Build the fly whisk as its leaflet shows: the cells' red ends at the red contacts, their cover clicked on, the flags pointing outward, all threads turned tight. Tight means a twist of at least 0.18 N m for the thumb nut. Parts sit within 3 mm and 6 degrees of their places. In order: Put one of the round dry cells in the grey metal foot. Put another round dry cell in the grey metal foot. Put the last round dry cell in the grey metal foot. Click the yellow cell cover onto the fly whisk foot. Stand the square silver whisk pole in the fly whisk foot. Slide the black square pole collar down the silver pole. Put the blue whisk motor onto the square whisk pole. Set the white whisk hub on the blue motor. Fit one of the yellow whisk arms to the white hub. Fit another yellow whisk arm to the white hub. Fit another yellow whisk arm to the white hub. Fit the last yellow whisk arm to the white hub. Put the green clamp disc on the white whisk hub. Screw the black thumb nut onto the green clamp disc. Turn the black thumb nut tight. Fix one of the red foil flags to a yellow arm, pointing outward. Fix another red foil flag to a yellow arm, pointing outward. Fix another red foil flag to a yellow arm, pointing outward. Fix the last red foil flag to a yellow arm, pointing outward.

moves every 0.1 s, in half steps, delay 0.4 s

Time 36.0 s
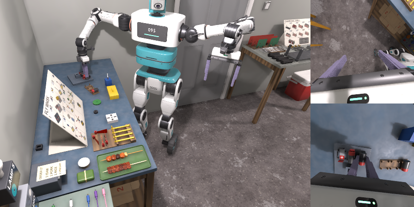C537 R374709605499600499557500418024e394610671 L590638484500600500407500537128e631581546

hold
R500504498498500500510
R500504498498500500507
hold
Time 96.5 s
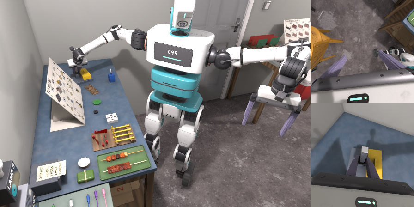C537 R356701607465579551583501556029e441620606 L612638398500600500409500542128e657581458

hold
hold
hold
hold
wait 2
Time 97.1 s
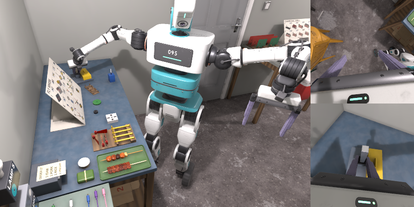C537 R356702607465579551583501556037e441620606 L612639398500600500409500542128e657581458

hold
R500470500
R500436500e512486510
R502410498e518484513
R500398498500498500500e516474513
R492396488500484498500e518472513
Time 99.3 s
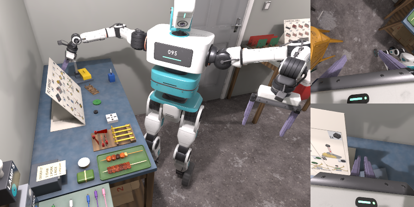C537 R340688575451586483467500594014e444619608 L612638398500600500409500542128e657581458

hold
hold
hold
R504500490
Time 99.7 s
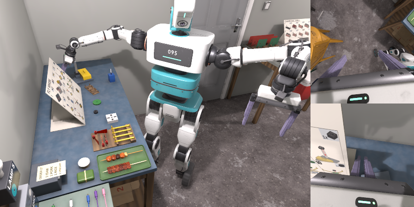C537 R339691573451586483467500594014e442620606 L612638398500600500409500542128e657581458

R508500479
R508500475
R509500473
R512500464
R514500454
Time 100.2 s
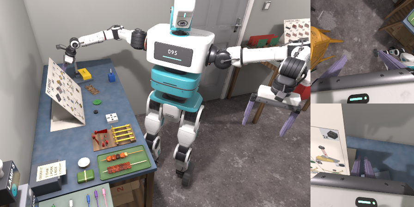C537 R339692572451586483467500594014e443620607 L612638398500600500409500542128e657581458

R516500450
R518500450
R516500450e491504494
R517500448
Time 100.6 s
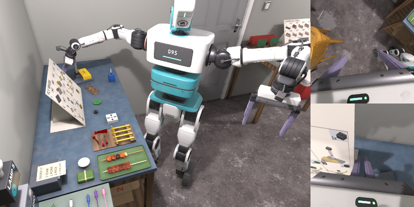C537 R342692565451586483467500594013e442619606 L612638398500600500409500542128e657581458

R517500448
R516500450
R516500452
R516500450
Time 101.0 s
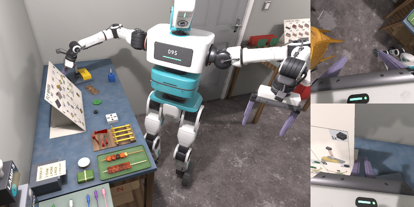C537 R346692554451586483467500594013e440619605 L612639398500600500409500542128e657582458

R518500450
R516500450e482502487
R516500452e480502485
R513498458e484502487
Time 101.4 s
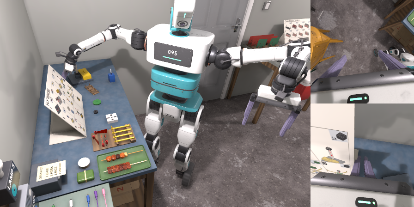C537 R349692543451586483467500594013e437618603 L612638398500600500409500542128e657581458

R508500477
R504500490
hold
hold
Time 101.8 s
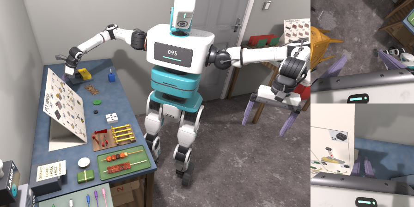C537 R353692533451586483467500594013e433618600 L612638398500600500409500542128e657581458

R506482515
R513462529
R521452534
R519448532e533500522
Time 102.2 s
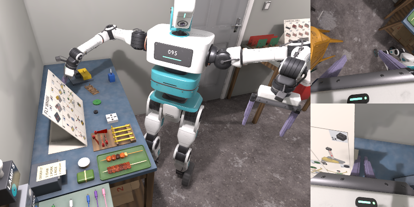C537 R354692530451586483467500594013e432618600 L612638398500600500409500542128e657581458

R516438527e528500517
R511424520e522498514
R506410511e507492505
R502402502e492490497
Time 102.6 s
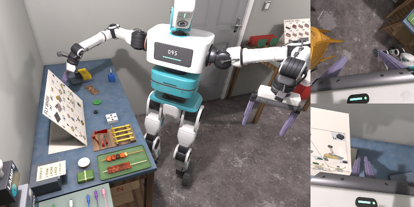C537 R357683536451586483467500594014e440618605 L612638398500600500409500542128e657581458

R498398498e481486491
R498402500e478486488
R500418500e480486488
R500440500e480490487
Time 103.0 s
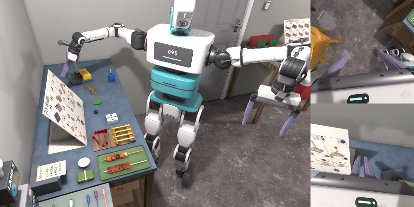C537 R359665540451585483467500594014e442616607 L612638398500600500409500542128e657581458

R498468500
R498490500500500500500
hold
hold
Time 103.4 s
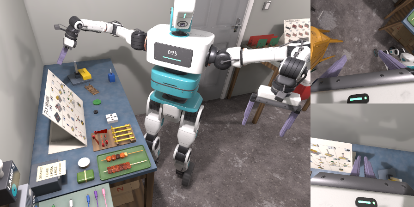C537 R359645540451586483467500594014e438614604 L612638398500600500409500542128e657581458

B500500503
B500500511
B500500522
R500500498 L502500500 B500500534
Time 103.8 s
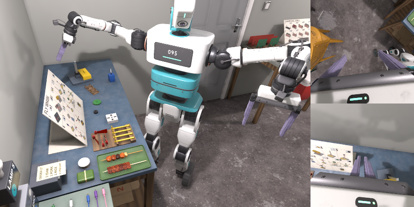C537 R359643540452586483467500594014e437614604 L612638398500600500409500542128e657581458

B500500545
R500500498 L502500500 B500500554
R500500498 B500500561
B500500567
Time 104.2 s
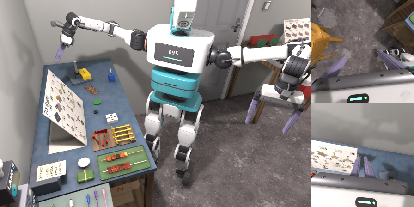C537 R359643528453586480461500592014e432614597 L620638403500600500407500536128e661582465

L502500502 B500500572
R500500500500498500500 B500500575
B500500576
B500500575
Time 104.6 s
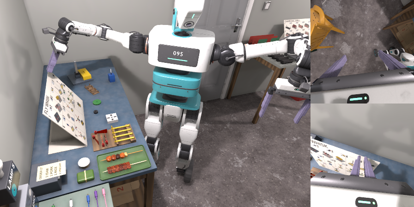C537 R362643494457586471445500583014e421613576 L642638420500600500402500518128e670582488

B500500572
B500500567
B500500561
B500500553
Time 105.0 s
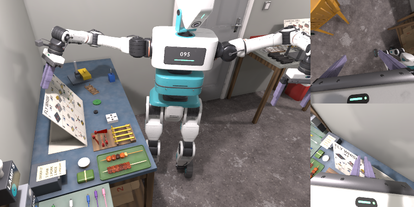C537 R374643453465586462426500567014e413613546 L664638446500600500400500495128e676582520

L498500498 B500500544
R500500502 B500500533
B500500522
R498500502 L500500500 B500500511
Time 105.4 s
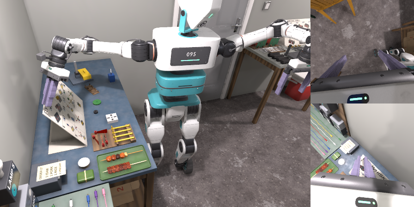C537 R389643425472586457416500554014e412613527 L676638469500600500403500477128e676582540

R498500502500502500500 L500500498 B494500502
B482500499
B466500499
B454500500
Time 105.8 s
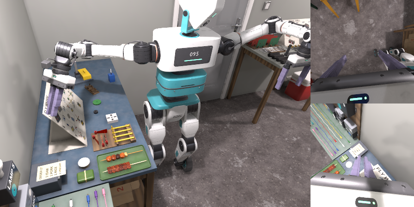C537 R399643412477586454411500546014e413613512 L681639481500600500405500468128e673582555

B447500501
B446500501
B451500500
B462500500
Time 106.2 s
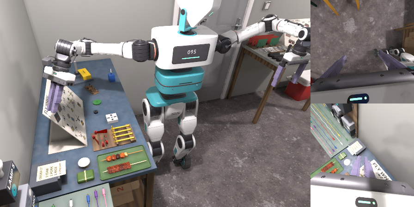C537 R396643422476586455412500547014e410613519 L678639490500600500405500469128e671581562

B476500500
B491500499
B500500493
B502500483
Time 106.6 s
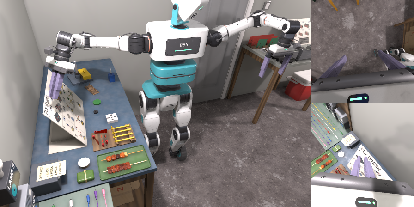C537 R388643446476586454412500547014e402613545 L670638514500600500405500469128e662582588

B501500471
R497500506 L498498502 B500500461
R497500504 B500500451
L498500498 B499500443
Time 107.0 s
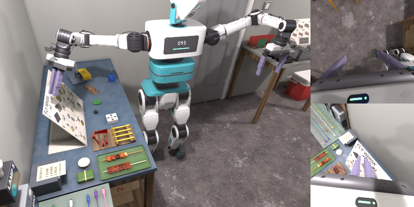C537 R385643450475586455413500549014e401613550 L669639512500600500404500471128e662582587

L498500498 B499500436
R498500502 B500500430
B500500426
R500500500 L500500498 B500500424
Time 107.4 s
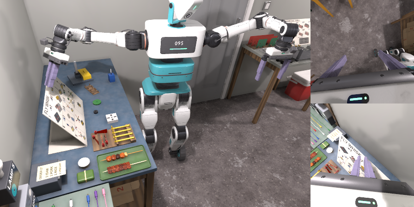C537 R370643473469586459421500561014e401613570 L660639492500600500401500485128e664581567

B500500423
B500500424
B500500428
B500500433
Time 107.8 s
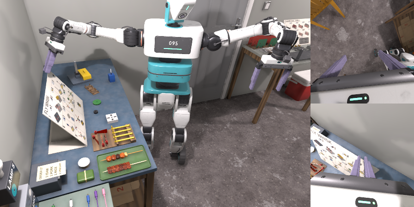C537 R354643512460586467436500577014e406613599 L641638465500600500400500508128e662581536

B500500439
B500500446
B500500455
R500500498 B500500466
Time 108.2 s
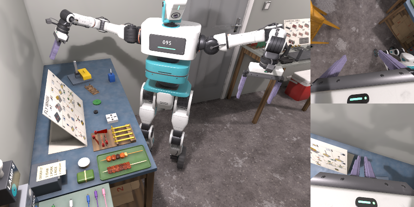C537 R347643552454586477455500589014e417613626 L616638443500600500405500530128e653581508

L502500500 B500500477
R500500498 B500500488
R501500496 L502500500
hold
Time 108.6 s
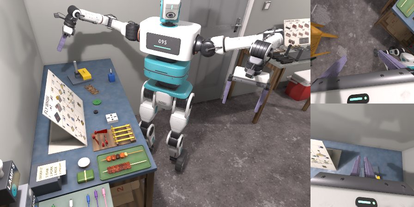C537 R348643578451586483468500595014e427613641 L598638432500600500410500543128e644581491

hold
hold
hold
R516510501500480500540
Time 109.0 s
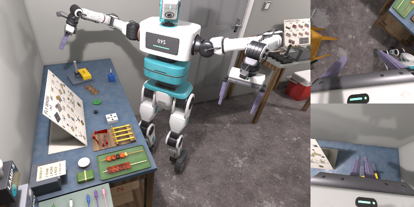C537 R348643582451586485470500595014e429613643 L596638431500600500411500545128e643581489

R532522503500458500540
R546530506500440500540e553528525
R556534505500430500540e550536518
R558536508500426500540e544536513
R560538508500424498529e531530507
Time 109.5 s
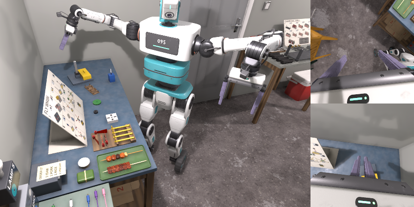C537 R351644582453586480460500592014e433615646 L596638430500600500411500545128e643581489

R561538510500424498500e522524504
R563538513500426500500e512518500
R563536513502426500500e504512499
R563536513502424500500e491508494
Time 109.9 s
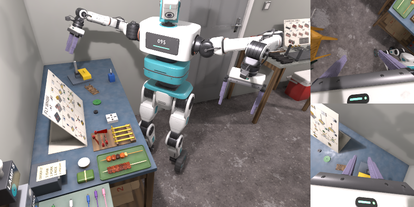C537 R363652583469586459420500559061e443623649 L596638431500600500411500545128e643581489

R562538514502424498500
R562538518502424498500e491478503
R563536521500426500500e491452507
R561536520500426500500e487438506
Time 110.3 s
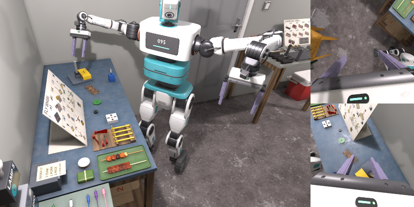C537 R377660586496586449400499506062e444626649 L596638431500600500411500545128e643581489

R559538522502424500500e480436501
R559538522502424500500e478448496
R559536524500426500500e481454495
R559536526500426500500
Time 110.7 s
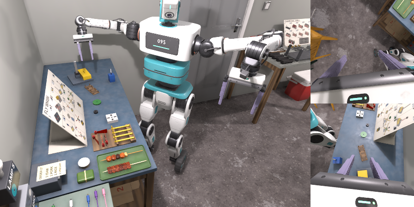C537 R391668590525586455413500451062e442617649 L596638431500600500411500545128e643581489

R557536526500426500500
R553538525500426500500
R553540525500426500500e488498496
R550542527500426500500e490498496
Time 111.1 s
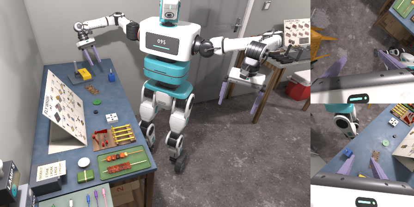C537 R404677596545586477454500411062e438608648 L596638431500600500411500545128e643581489

R546546526500430502500e492496497
R541550521500438502500e489496494
R526548514500458500500e483498491
R511542508500480500500e483502491
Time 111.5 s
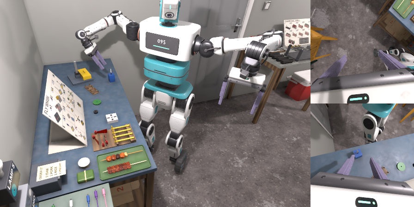C537 R416686601550586505509500400062e435607647 L596638431500600500411500545128e643581489

R504526503500492500500
hold
hold
hold
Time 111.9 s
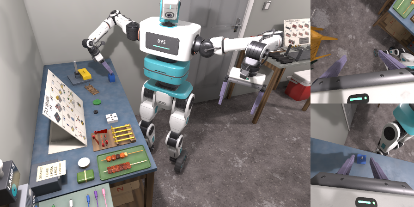C537 R423696606544586524547500412062e432606645 L596638431500600500411500545128e643581489

hold
hold
hold
R500518500500502500500
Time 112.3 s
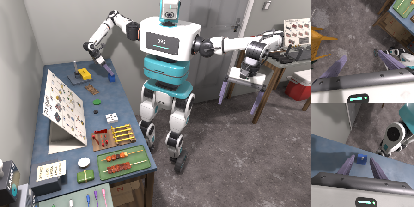C537 R423698606544587525549500413062e431607645 L596638431500600500411500545128e643581489

R500536500
R498540500500502500500
R498538500e489512492
R500528500
R500516498
hold
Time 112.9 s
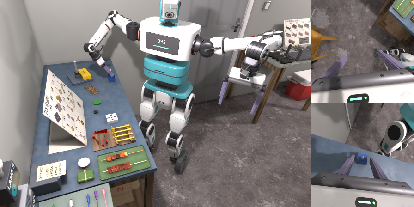C537 R423703606544586524548500412062e429607643 L596638431500600500411500545128e643581489

hold
R500500500500500500460
R500500500500500500460
R500500500500500500460
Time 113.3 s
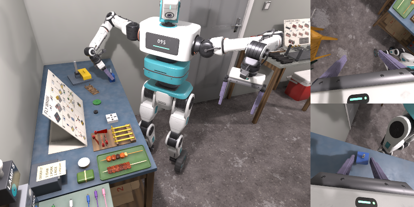C537 R423709606544586524548500412062e427609642 L596638431500600500411500545128e642581489

hold
R500500500498500500460
hold
hold
hold
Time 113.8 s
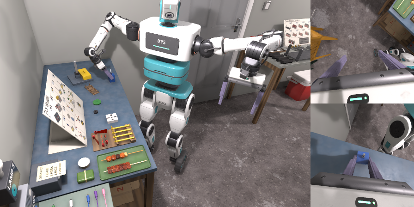C537 R423709606544586524548500412041e427609642 L596638431500600500411500545128e642581489

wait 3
R498478500500502500500
R492454501500506500500
R475442502500518500500e522496514
R457440501502530500500e516502511
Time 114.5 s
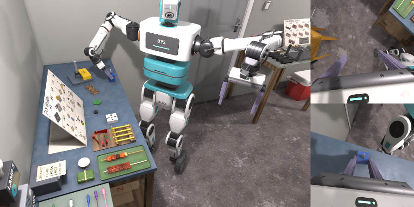C537 R423709606544587523548500412042e427609642 L596638431500600500411500545128e642581489

R439440502502540500500e504502503
R427442500500548498500e494504497
R419442501500552500500
R417440500500554500500e480488488 Le500500500
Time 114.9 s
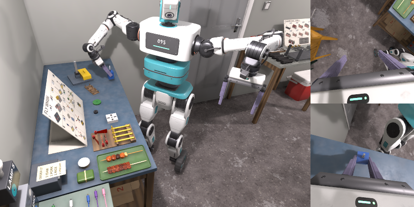C537 R419699606546587519539500408042e432608645 L596638431500600500411500545128e643581489

R415440500500556500500e474478484
R413442502502556500500e469474479
R411442501502556500500e467474476
R411442501500556500500e471484477
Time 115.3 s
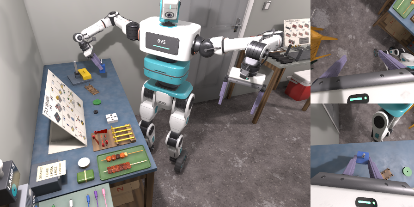C537 R405687606550587503507499400042e431608645 L596638431500600500411500545128e643581489

R409442501500556502500e466478472
R406448503502556502500
R406460503502558500500
R410478503500554500500
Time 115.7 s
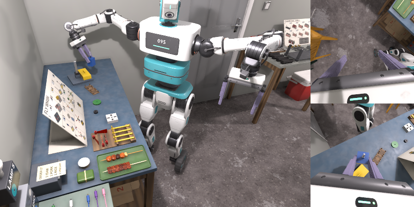C537 R383672605546586479459500409042e423602639 L596638431500600500411500545128e643581489

R440510504500536502500
R475532502502516502500
R494526501
hold
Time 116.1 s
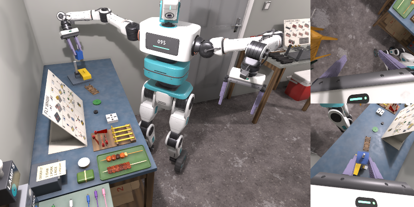C537 R362662606533586462424500435042e414601631 L596638430500600500411500545128e642582489

hold
hold
hold
hold
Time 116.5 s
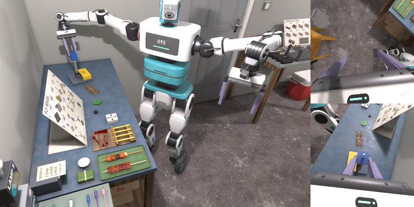C537 R357666606528586458417499444042e413602630 L596638431500600500411500545128e642582489

hold
R500506500
R500512502500500498500
R500512500
R500512500
R502514500
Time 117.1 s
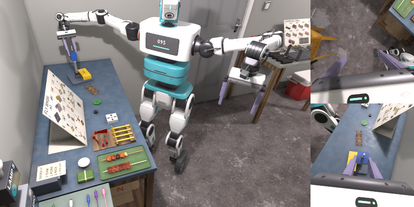C537 R357667606528587459417499444042e413602630 L596638431500600500411500545128e642582489

R502514500
hold
hold
hold
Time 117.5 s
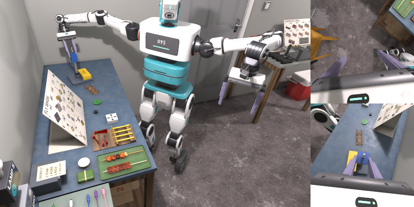C537 R357670606528587459417500444042e412603629 L596638431500600500411500545128e642582489

R500512500
R500524500
R500522500
R500514500
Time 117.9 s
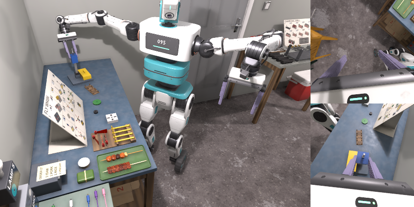C537 R357671606528587459417500444042e412603629 L596638431500600500411500545128e642582489

R500508500
hold
hold
R500504500500498500514
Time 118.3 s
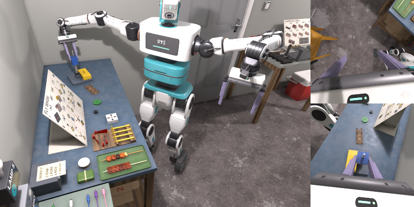C537 R357675606528586458417500444042e412604628 L596638431500600500411500545128e642582489

hold
R500504500500500500500
hold
hold
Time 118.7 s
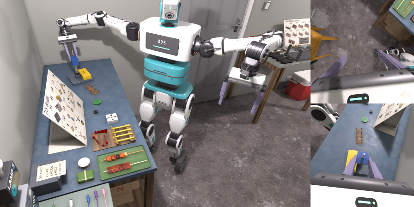C537 R357675606528586458417500444042e411604628 L596638431500600500411500545128e642582489

hold
R500476500
R500454498
R503446496
R508448489500500500526
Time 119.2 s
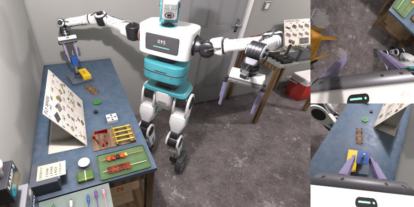C537 R357676606528586458417500444056e411605628 L596638431500600500411500545128e642582489

R524468465504502503500
R542492442508504503500e549486545
R555510428507504505500e548490542
R558524420507504505500e541494533
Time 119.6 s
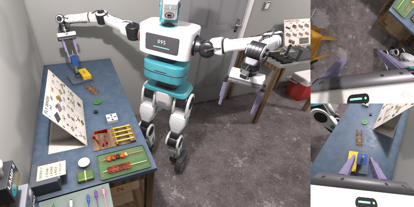C537 R357666605528587459417500444056e413601630 L596638431500600500411500545128e642582489

R559530416507506505500
R561530415507506505500
R563530415508506503500
R561530417508504503500
